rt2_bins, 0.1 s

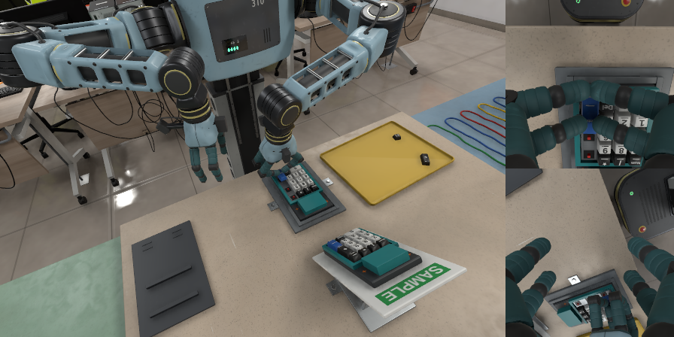R 368 -216 134, 0 0 -100, -90 43 0, 70, tips 19 -43 131, 19 43 131, -19 43 131, -19 -43 131. L 383 -63 43, -18 0 -98, 0 100 0, 0, tips 19 7 109, 19 -7 109, -19 -10 110, -19 10 110. Base. Camera 817 -248 543, -67 18 -72, 39 91 -13

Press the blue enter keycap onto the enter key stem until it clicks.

0 128 128 128 128 128 128 95 128 128 128 128 128 128 128 128 128 128 128 128 129 128 126 128 128 129 255 128 128 128 128 128 128 128 128 128 128 128 128 128 128 128
